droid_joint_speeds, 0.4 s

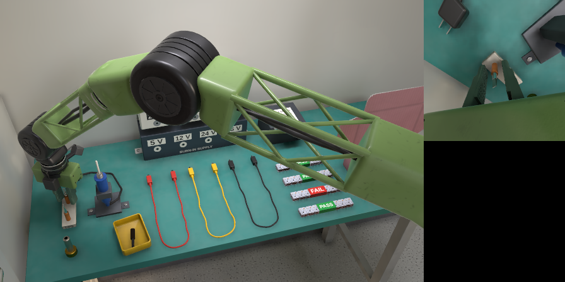R joints 0 75 56 0 49 -101, 1116 7 19, 0 0 -100, -98 -20 0, 30. Torso joints 816. Base. Camera 431 522 931, 32 -67 -67, -90 -43 0

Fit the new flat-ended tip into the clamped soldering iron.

[0.00, 0.01, -0.01, 0.00, 0.00, 0.00, 0.99, 0.000, 0.000, 0.000, 0.000]
